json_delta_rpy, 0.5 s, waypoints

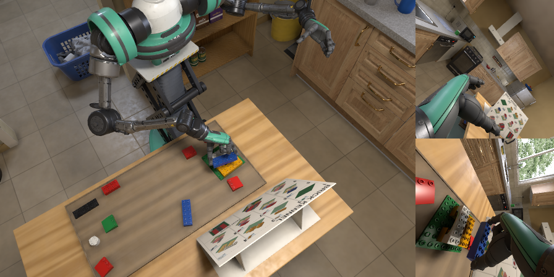R 521 -130 992, 54 -21 -81, 35 94 -1, 64, tips 15 -6 124, 15 100 125, 6 45 63, -10 42 56, -22 42 51. L 475 377 1190, 39 -92 -2, -92 -39 2, 96, tips 15 12 123, 21 -106 124, 4 -106 125, -13 -107 122, -28 -104 102. Base. Camera 892 -485 2014, -40 31 -86, 66 75 -4

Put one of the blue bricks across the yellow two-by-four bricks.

{"right": {"position": {"x": -10.1, "y": 20.7, "z": -28.6}, "rotation": {"roll": 0.3, "pitch": 0.3, "yaw": 16.9}, "grip": 0.51, "thumb": {"thumb_x": 0.2, "thumb_y": 21.1, "thumb_z": 2.1}, "index": {"index_x": 0.4, "index_y": -21.0, "index_z": 3.0}, "middle": {"middle_x": 0.0, "middle_y": -0.2, "middle_z": 0.1}, "ring": {"ring_x": -0.2, "ring_y": 0.3, "ring_z": -0.1}, "little": {"little_x": 0.4, "little_y": 0.0, "little_z": -0.1}}, "left": {"position": {"x": 0.0, "y": -0.1, "z": 0.0}}, "base": {"forward": 0.1, "left": 0.2, "turn_left": 0.0}}
